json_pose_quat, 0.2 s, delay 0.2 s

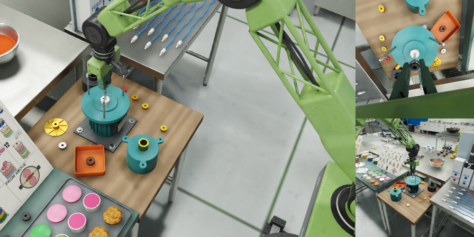R 920 2 226, 0 1 -100, -1 100 1, 23. Base. Camera 417 723 1190, 19 -59 -78, -88 -45 12
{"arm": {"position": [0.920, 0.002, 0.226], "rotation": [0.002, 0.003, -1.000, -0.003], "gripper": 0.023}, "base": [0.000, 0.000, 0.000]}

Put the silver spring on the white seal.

{"arm": {"position": [0.920, 0.002, 0.222], "rotation": [0.001, 0.003, -1.000, -0.003], "gripper": 0.000}}
